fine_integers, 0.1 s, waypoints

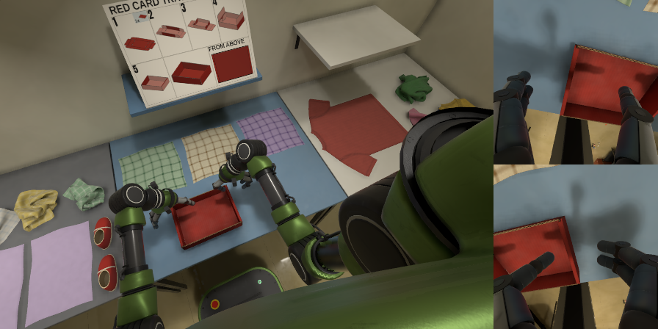R 465 -137 106, 0 -1 -100, -14 -99 1, 60, tips 0 -39 136, 12 38 137, -12 38 137. L 459 103 105, -1 0 -100, 13 -99 0, 126, tips 0 76 145, 12 -74 146, -12 -73 147. Base. Camera 94 -28 939, 46 -21 -86, -41 -91 0
46457,-13737,10645,31291,-2141,-25,6013,0,-3947,13612,1151,3769,13722,-1152,3783,13683,45892,10280,10471,-31338,-2101,95,12610,0,7558,14541,1152,-7370,14649,-1151,-7348,14658,0,0,0

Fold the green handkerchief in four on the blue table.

46449,-13668,10579,31300,-1952,-123,12585,0,-7366,14572,1152,6992,14766,-1151,6995,14744,45882,10218,10469,-31327,-1923,87,12610,0,7550,14547,1151,-7410,14634,-1151,-7327,14679,36,-42,-1
